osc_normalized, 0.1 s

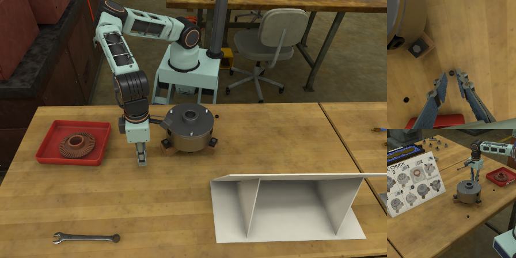R 597 -30 908, 0 -1 -100, 96 30 -1, 24. Base. Camera 1079 175 1583, -68 -7 -73, -16 99 6

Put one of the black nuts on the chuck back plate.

[0.001, -0.003, -0.025, 0.012, -0.006, 0.015, 0.65, 0.000, 0.000, 0.000]
